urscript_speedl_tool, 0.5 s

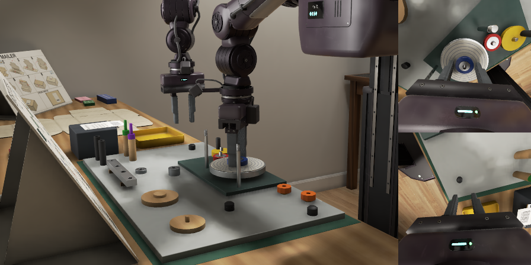R -50 249 1253, 0 100 0, -97 0 -23, 32. L 72 282 974, 0 100 0, 35 0 94, 52. Base. Camera 342, -1 23 97, 100 3 0

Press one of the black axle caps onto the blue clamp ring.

speedl(in_tool([0.000, 0.000, 0.000, 0.00, 0.00, 0.00]), a=5) # right
rq_move(181) # right
speedl(in_tool([-0.041, -0.037, -0.110, 0.00, -0.01, 0.00]), a=5) # left
rq_move(182) # left
set_base([0.000, 0.000, 0.000])
